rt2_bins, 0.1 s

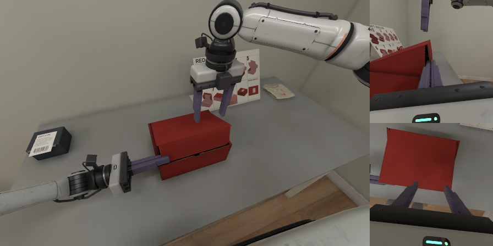R 467 -198 260, 0 1 -100, 6 -100 -1, 80. L 415 -31 149, 6 -100 0, -97 -5 25, 2. Base. Head -16 46. Camera 148 -22 588, 67 -19 -72, -28 -96 0

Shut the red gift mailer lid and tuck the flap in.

0 127 128 126 128 128 128 96 129 128 128 127 125 128 254 128 128 128 128 128
